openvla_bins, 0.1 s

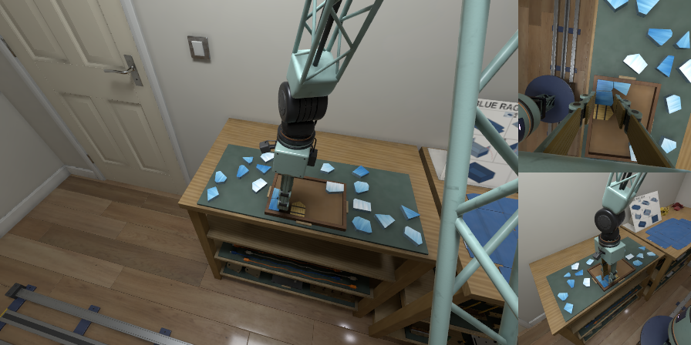R 83 78 742, -2 68 74, 25 -71 66, 45. Camera 674, 0 -68 -73

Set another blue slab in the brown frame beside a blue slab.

130 129 129 128 128 128 58
